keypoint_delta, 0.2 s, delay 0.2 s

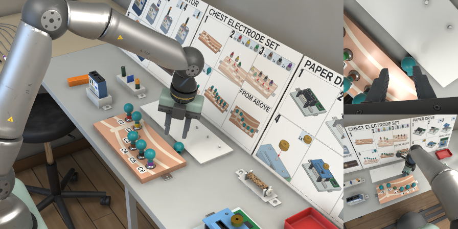R -4 801 1143, -15 98 10, 97 16 -16, 37. Camera 1707, -1 55 84, 100 2 0

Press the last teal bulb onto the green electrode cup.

R515509511493499470494501485
